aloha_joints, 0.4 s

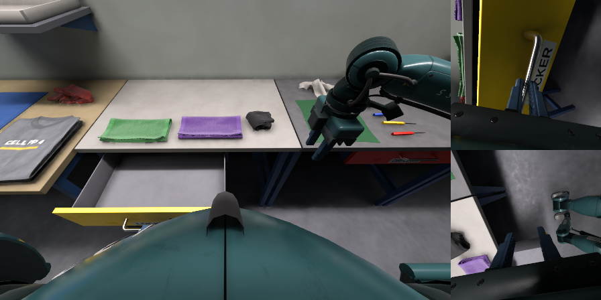R joints 88 60 -80 123 -86 98 -26, 377 -230 994, 1 0 -100, -100 1 -1, 40. L joints 18 63 -108 116 -60 -77 38, 250 276 703, 87 0 -49, -49 -1 -87, 12. Torso joints 386. Base. Head 0 50. Camera 107 0 1310, 64 0 -77, 0 -100 0
[0.313, 1.096, -1.883, 2.017, -1.051, -1.342, 0.655, 0.11, 1.544, 1.040, -1.394, 2.144, -1.508, 1.705, -0.455, 0.36, 0.386, 0.000, 0.000, 0.000, -0.001, 0.872]

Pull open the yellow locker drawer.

[0.287, 1.098, -1.894, 2.020, -1.075, -1.368, 0.661, 0.00, 1.544, 1.041, -1.394, 2.146, -1.508, 1.705, -0.454, 0.36, 0.387, 0.000, 0.000, 0.000, -0.001, 0.871]
